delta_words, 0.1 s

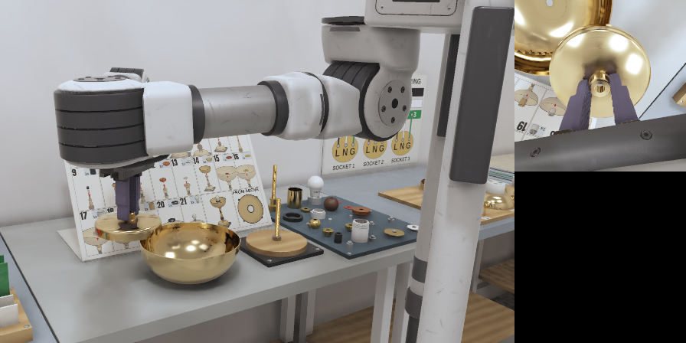R -223 300 897, -1 100 0, -28 -1 -96, 23. Base. Camera 425, 1 23 97, 100 -4 0

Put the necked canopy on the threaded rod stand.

R right 43 up 9 away 28 tipaway 0 close 23 B500500500
